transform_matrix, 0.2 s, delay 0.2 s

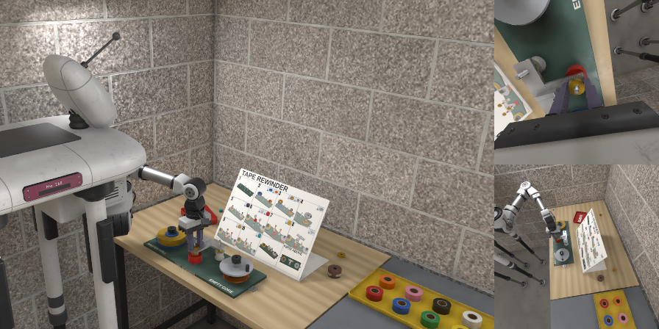R 568 -4 80, 0 0 -100, -100 6 0, 28. Base. Camera -455 -1160 996, 69 62 -36, 68 -73 3
matrix: -0.065 -0.998 0.002 0.568 -0.998 0.065 -0.002 -0.004 0.002 -0.002 -1.000 0.080; gripper: 0.028
base: 0.000 0.000 0.000

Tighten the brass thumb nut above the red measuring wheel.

matrix: -0.848 -0.530 0.000 0.568 -0.530 0.848 -0.003 -0.004 0.002 -0.003 -1.000 0.080; gripper: 0.000
